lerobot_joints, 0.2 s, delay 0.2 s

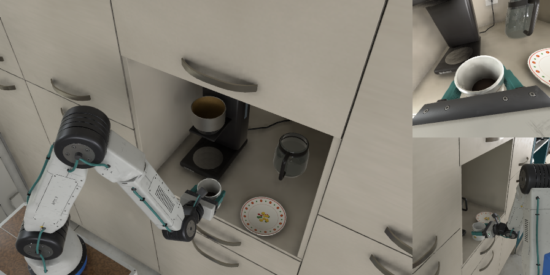R joints 57 22 137 110 63 21, 660 -344 50, 95 8 -31, 8 -100 0, 75. Camera -72 -778 1172, 60 37 -71, 52 -85 -1
{"j1.pos": 57.1, "j2.pos": 21.7, "j3.pos": 136.7, "j4.pos": 109.9, "j5.pos": 62.9, "j6.pos": 21.5, "grip.pos": 68}

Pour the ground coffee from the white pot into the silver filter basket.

{"j1.pos": 56.5, "j2.pos": 19.2, "j3.pos": 135.7, "j4.pos": 108.9, "j5.pos": 61.6, "j6.pos": 24.9, "grip.pos": 59}
